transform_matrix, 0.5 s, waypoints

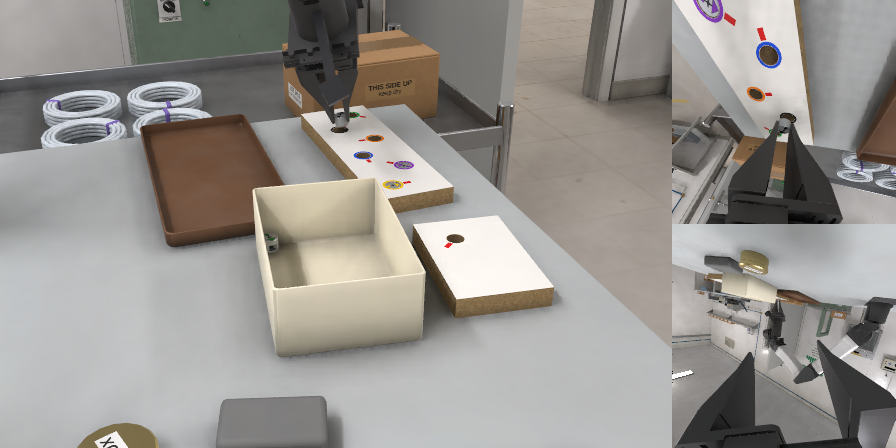R 193 -91 125, 48 84 -26, -85 37 -37, 75. L 516 439 41, 25 37 -89, -96 24 -17, 14. Camera 387 -382 363, 13 86 -49, 99 -16 -1
right matrix: 0.217 -0.851 0.478 0.193 -0.402 0.368 0.838 -0.091 -0.890 -0.374 -0.262 0.125; gripper: 0.075
left matrix: -0.147 -0.957 0.251 0.516 -0.899 0.235 0.369 0.439 -0.412 -0.171 -0.895 0.041; gripper: 0.014

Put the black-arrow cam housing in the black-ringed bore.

right matrix: 0.216 -0.851 0.478 0.193 -0.402 0.369 0.838 -0.091 -0.890 -0.374 -0.262 0.125
left matrix: -0.136 -0.956 0.258 0.514 -0.896 0.230 0.380 0.440 -0.423 -0.180 -0.888 0.033; gripper: 0.004
